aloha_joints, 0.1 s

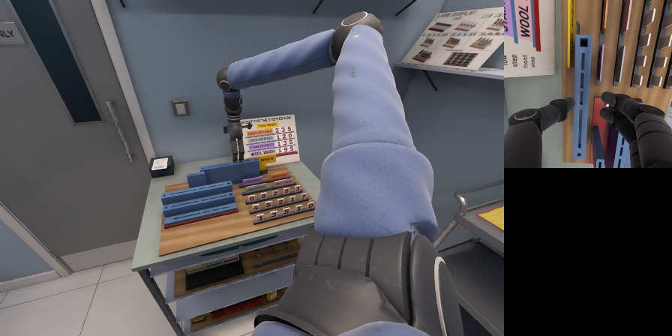R joints -34 121 20 94 -70 24 -32, 689 -677 1039, -1 1 -100, -82 57 1, 43, tips 0 -34 177, 15 32 178, -15 32 178. Torso joints 681. Base. Head -51 33. Camera 110 -79 1516, 52 -65 -56, -78 -62 0
[-0.599, 2.114, 0.352, 1.648, -1.218, 0.417, -0.561, 0.28, 0.000, -0.034, 0.177, 0.015, 0.032, 0.178, -0.015, 0.032, 0.178, 0.681, 0.000, 0.000, 0.000, -0.897, 0.582]

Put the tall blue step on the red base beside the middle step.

[-0.603, 2.099, 0.322, 1.618, -1.207, 0.409, -0.604, 0.28, 0.000, -0.034, 0.177, 0.015, 0.032, 0.178, -0.015, 0.032, 0.178, 0.681, 0.000, 0.000, 0.000, -0.897, 0.582]
